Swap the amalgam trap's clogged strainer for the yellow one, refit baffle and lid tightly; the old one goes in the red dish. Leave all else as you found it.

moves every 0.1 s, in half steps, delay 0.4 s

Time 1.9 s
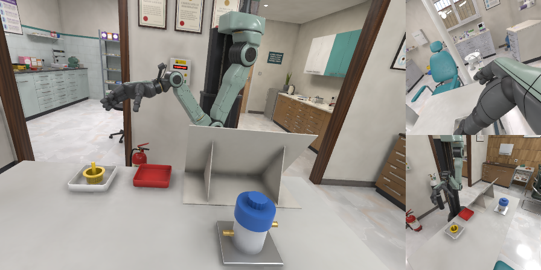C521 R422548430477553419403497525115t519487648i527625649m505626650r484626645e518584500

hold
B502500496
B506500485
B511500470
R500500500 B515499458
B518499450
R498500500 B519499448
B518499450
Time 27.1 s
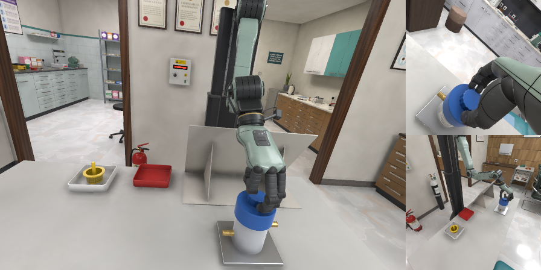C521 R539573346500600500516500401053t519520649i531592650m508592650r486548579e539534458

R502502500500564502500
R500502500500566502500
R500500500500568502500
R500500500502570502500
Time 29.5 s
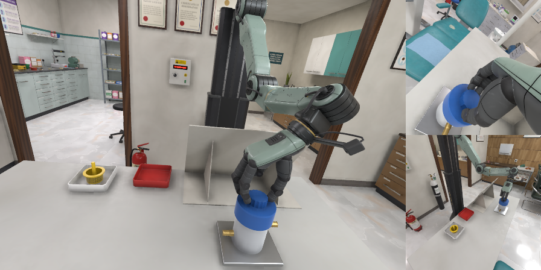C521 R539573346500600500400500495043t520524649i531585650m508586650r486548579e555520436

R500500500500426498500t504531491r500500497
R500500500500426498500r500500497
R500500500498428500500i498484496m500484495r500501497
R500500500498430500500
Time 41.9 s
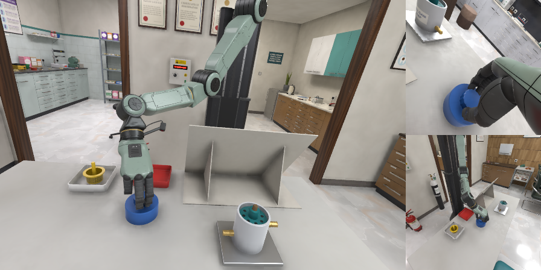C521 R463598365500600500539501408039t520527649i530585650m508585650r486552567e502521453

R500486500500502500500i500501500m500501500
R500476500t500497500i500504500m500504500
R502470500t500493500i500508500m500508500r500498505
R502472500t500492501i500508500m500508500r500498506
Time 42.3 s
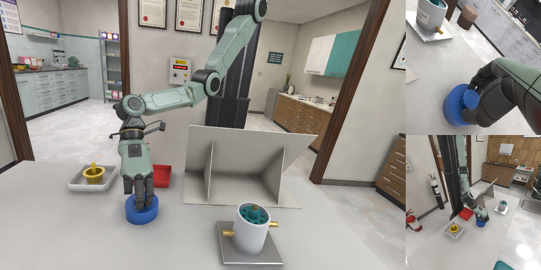C521 R463598365500600500540500408043t519524649i531587650m508586650r486552567e502521453

R500478500t500495500i500505500r500499506
R500486500r500499506
Rr500499506
Rr500499505
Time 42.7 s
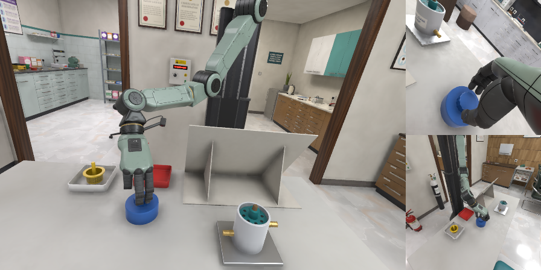C521 R463593365499600500539500408050t519521648i531591650m508591650r486551568e503522454

Rr500499503
hold
Rt500497501i499504501m500495498
Rt500488502i496514502m499475485
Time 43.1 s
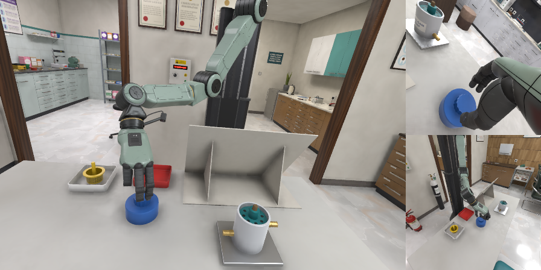C521 R463590365500600500539500408060t519516648i531596650m508596650r487549577e503523455

Rt500480501i493519501m499461463
Rt501478499i493522498m500466453
Rt501483497i493515496m501483462
R500500500t500491498m501496477
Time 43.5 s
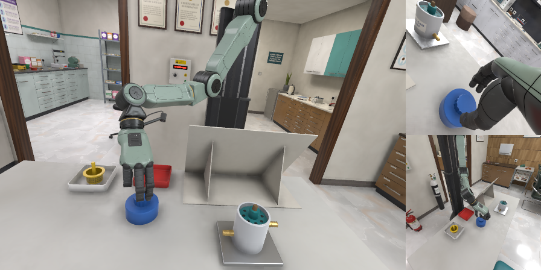C521 R463590365500600500539501408062t519514649i530599651m508592648r487548580e503523455

Rm501499490
Rm500500495
Rm500500498
hold
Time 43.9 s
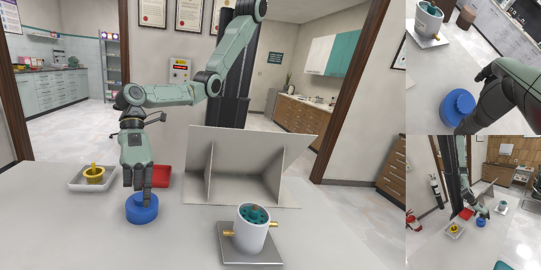C521 R463590365500600500539500408079t520490648i521624649m507552597r487548580e503523455

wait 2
R503484493501512496500i499493502
R505466487502524491500t500504501i499490502
R509458484504530489500t500507501i500487501
R511458483503532487500t500510501i500489500
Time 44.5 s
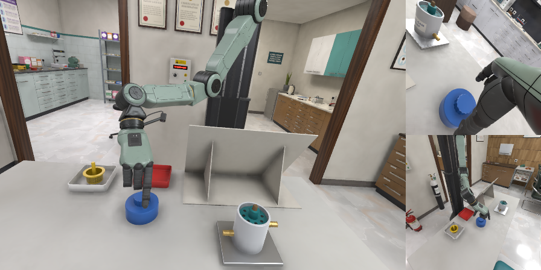C521 R463590365500600500539500408082t519487648i520625648m508552590r487548580e503523454

R512458483501534487500t500510500i500490500
R515462484501534487500t500510500i500490500
R520464487501534487500t500510500i500489500
R524468488500534490500t500511500i500489500
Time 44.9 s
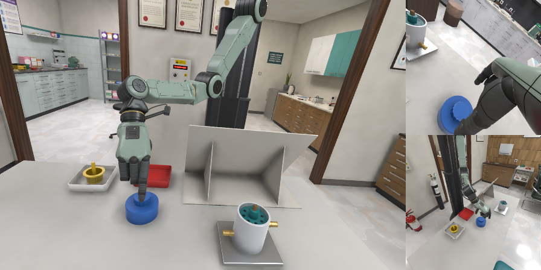C521 R464582362507600502521500402070t520493649i519612650m508552590r487548580e505523455

R526472488498534492500t500511500i500496500
R528474489498536492500t500510500i500496500
R531476491499536494500t500499500
R535480492499536494500t500505500i501489499m500500499r500500498
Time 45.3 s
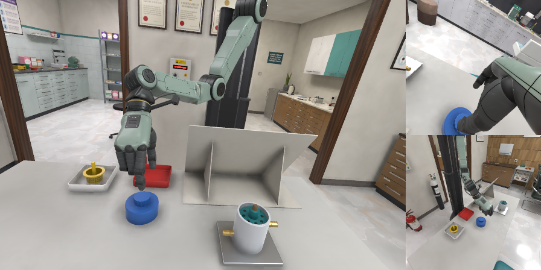C521 R469574359517599500495500400050t520506649i519599650m508552590r487548580e508526456

R537484493499536496500t500500499i500499500m500500501r500501500
R542488495500536498500t500504500i500501500m500500501r500500501
R544490494498534498500t500503500r500500501
R546492494498534498500
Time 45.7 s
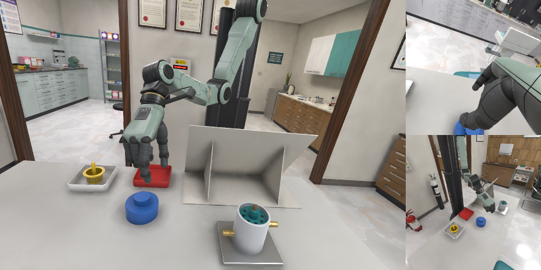C521 R475568356521598493467500406040t520514649i519593650m508552589r487548580e515530459

R549496497500536500500
R551500499502536500500t500501500
R552502496502536500500
R554502496502536502500
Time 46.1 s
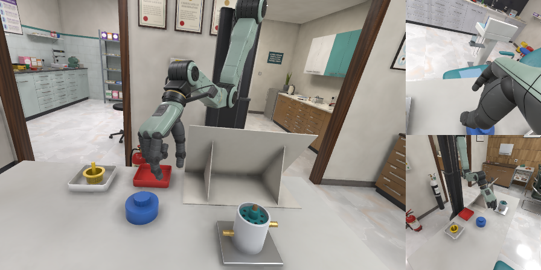C521 R484565354520597486443500418035t519518649i520592650m508552590r487548580e524534463

R553504498500536502500
R551504499500536500500
R551506497500536500500
R550506495502536500500
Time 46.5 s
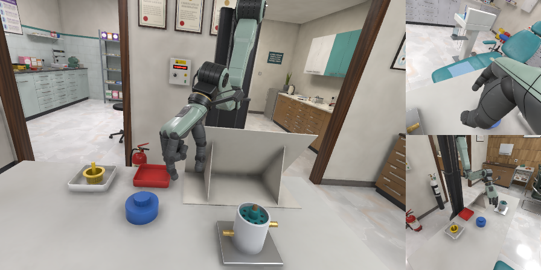C521 R495565354515597482422500438034t519520649i520592650m508552590r487548580e532536465

R550508495500536498500
R548510495500536498500
R548510495500536500500
R548508495498536500500
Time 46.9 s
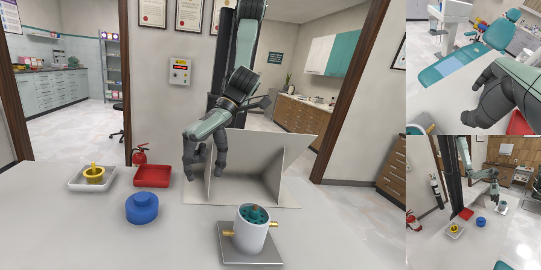C521 R507566353509597478407499462033t519520649i520592650m508552590r487548580e538536464

R546510494498534498500
R544512494498534498500
R544512494498536500500
R544514494498536500500
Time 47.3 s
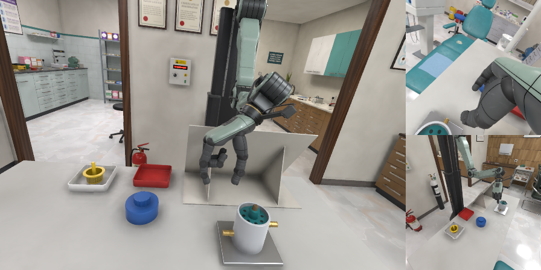C521 R517568352502597475401500490033t519520649i520592650m508552590r487548580e544534458

R543514492496536501500
R541514493496536501500
R541514493494534501500
R539516491494534501500
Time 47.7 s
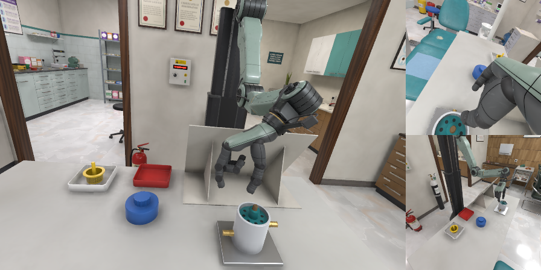C521 R527571351495596473402500518033t519520649i520592650m508552590r487548580e549530451

R533514492496530501500
R527510494498524500500
R516506496498514500500
hold
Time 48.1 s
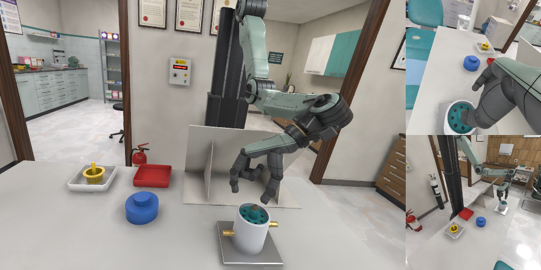C521 R536574349485595471410499544033t519520649i520592650m508552590r487548580e556523441

hold
hold
R497510497t500502500i500498500
R494520493t500505500i500495500
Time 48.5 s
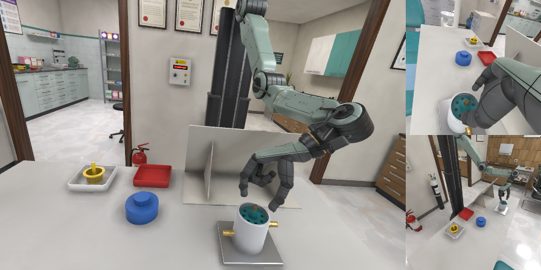C521 R540576348480594472418499557033t519520649i520592650m508552590r487548580e560516433

R495526495502500498500
R495526497t500505500i500495500
R498522498t500504500i500495500
R500518500t500504500i500495500
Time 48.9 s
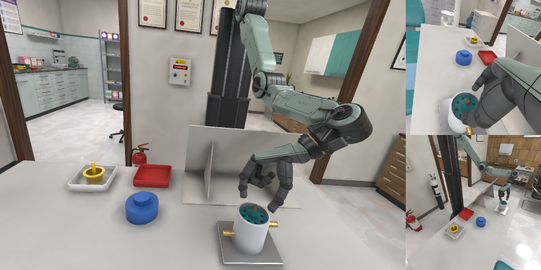C521 R540578347480594472418500557032t520521649i520591650m508552590r487548580e560516433

R500510500t500504500i500495500
Rt500504500i500495500
Rt499505500i500495500
R500500500t500505500i501495500
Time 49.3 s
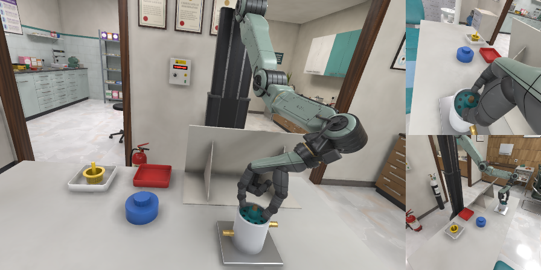C521 R539583347481594472418500557023t520526649i520585650m508552590r487548580e559514431

Rt500505500i501495500
Rt500505500i500495500
Rt500505500i500495500
Rt500504499i500496499m500500499r500500499
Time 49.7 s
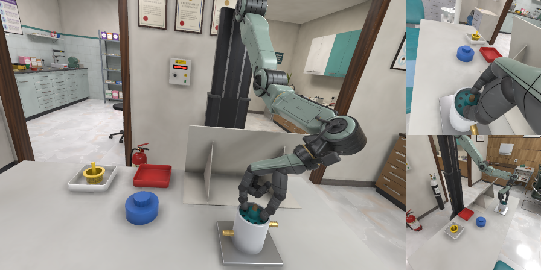C521 R539584347481594472418500557015t519532649i520580650m508552590r487548580e559514430

Rt501508497i502491497m500500496r500500497
Rt501512496i502487496r500500496
R500496500i502488496m500500496
R500476500500496500500t501513497m500500496r500500497
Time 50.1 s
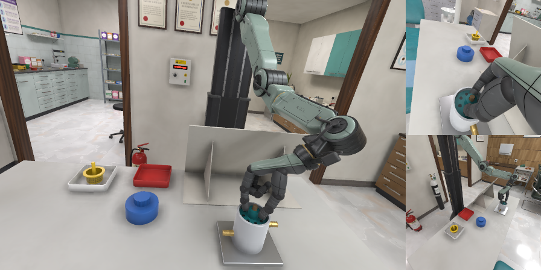C521 R539584346481594472418500557010t519535649i521576651m508552590r487548580e559514430

R500454500500492500500m500500496r500500497
R498440502500492500500t502513497i501488497m500500496r500500497
R489440505500490500500m500500496r500501497
R457456508500484500500m500500496r500501497
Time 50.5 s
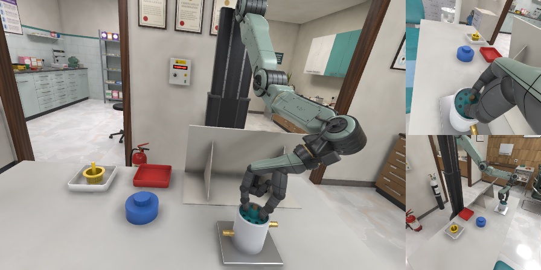C521 R539583346481594472417500556009t519536648i521575650m508552585r487549576e559514430

R423474512500478500500
R399488517500474502500m500501497r500501497
R391498519498474502500
R389504517498474500500
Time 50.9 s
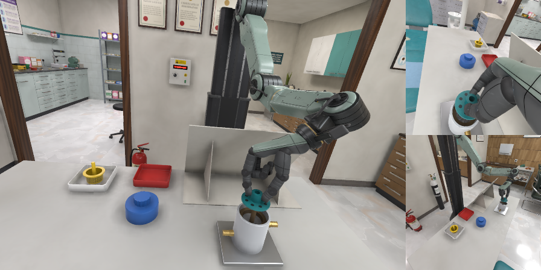C521 R537571347484594471413501550009t519536648i521575650m508553580r487549572e558518435

R390506513500474502500m500501499r500502498
R389506509498476502500
R388508505498476500500
R387508501498476502500
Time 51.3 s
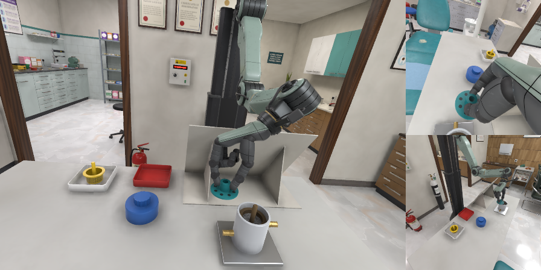C521 R516569350490594468405501532009t519536648i521575650m508554577r487550569e548527446

R389508499498476502500
R389510499498476500500
R389512499498476500500
R390518505498476502500
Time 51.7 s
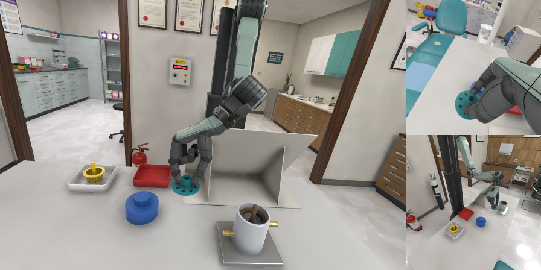C521 R491570352497594467401501513010t519536648i521575650m508554576r487552567e538532454

R392526512498474502500
R400536521498472500500
R407546532498474500500
R418558543498474500500
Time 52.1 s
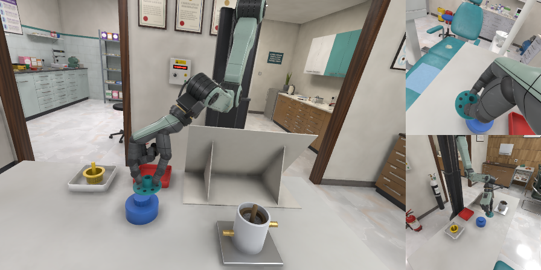C521 R467572352503594467400501493010t519536648i521575650m508555576r487552567e528531456

R425566550498474500500
R432570554498474500500
R438572551498476500500
R457572537498480500500
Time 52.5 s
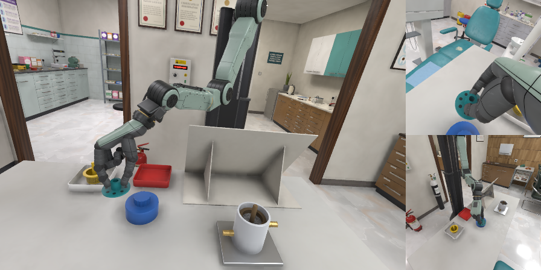C521 R446581357510594468404501473010t519536648i521575650m508555576r487552567e517530458

R478568519498484502500
R494554508500490502500
R498536500500496500500
R500518500
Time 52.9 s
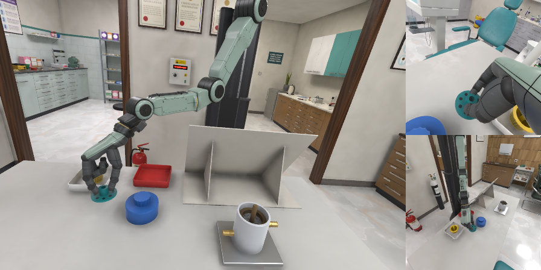C521 R432597368516594470411501454010t519536648i521575650m508555576r487552567e508529463

hold
R502502502
hold
hold
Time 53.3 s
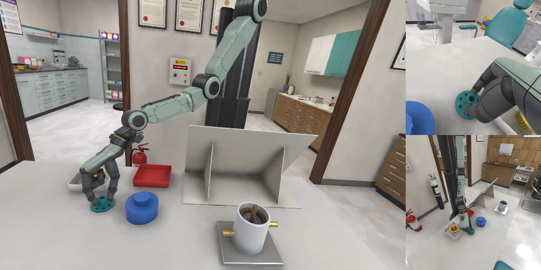C521 R430607370518594471415501448010t519536648i521575650m508555576r487552567e503526461

hold
R500502500500498500500t501506498i501494498
Rt499500500i500499500
R500500500t500499500i500501500
hold
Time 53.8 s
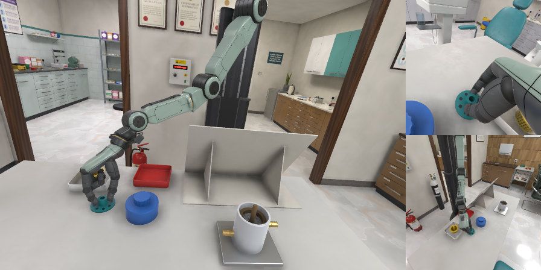C521 R430607370518594471414500448010t519536648i521575650m508555576r487552567e503526461

Rt500499500i500501500
R502494500i500501500
R503472497t500495500i499505500m500500501r500500501
R510448490502504502500t501492500i499509500m500501504r500498505
R529434473507512503500m500498508r500496508
R550430458509520504500m500498509r500497508
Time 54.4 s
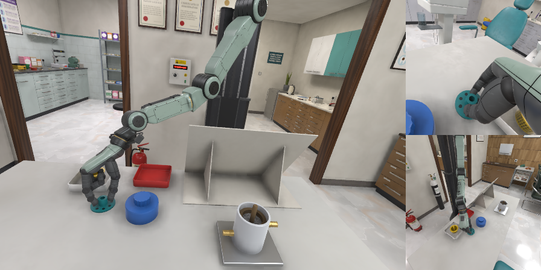C521 R430607370518594471415500448013t519534649i521577650m508555576r487552567e502526461

R562428449510524506500r500499506
R568430447509526504500r500500505
R575436452509526502500m500500503
R583444460506528501500
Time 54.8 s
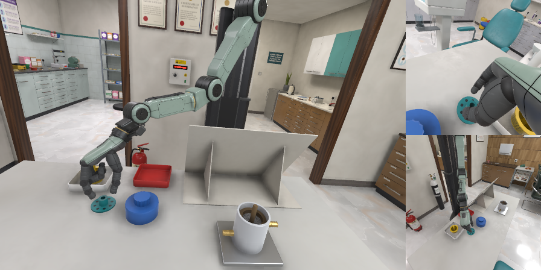C521 R433597367516595473413501451024t519527649i520585650m508554580r487550572e507528462

R594458470504528499500m500500503
R601470477502528500500
R607480484500528500500
R608486488498526498500
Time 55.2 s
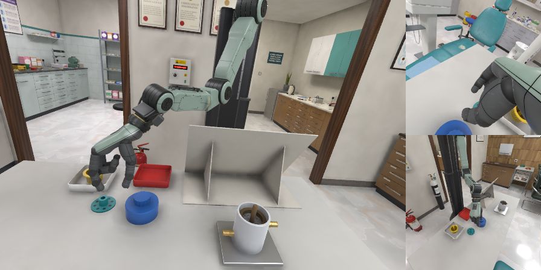C521 R448582357508597476405500469025t520526649i520587651m508552587r487549579e516529457

R608490490496526499500
R609490491496528499500
R611492493498528498500
R611496491498528498500
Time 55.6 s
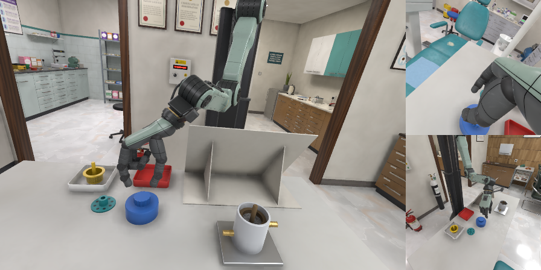C521 R469575352502597476400500491025t520526649i520587651m508552589r487549579e527530453

R611500493498530498500
R609500493498530500500
R609504493498530500500
R609506493498530498500
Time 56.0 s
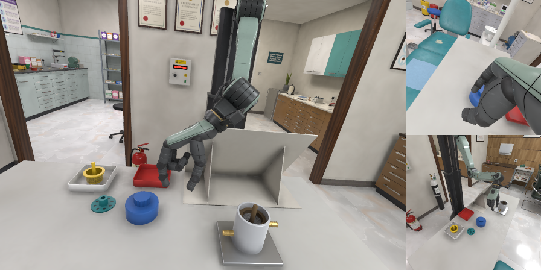C521 R493572350496596472401500513025t520526649i520587651m508552589r487549579e537530450

R606508496498530498500
R598508498498528500500
R578508499500522500500
R553506498500516500500
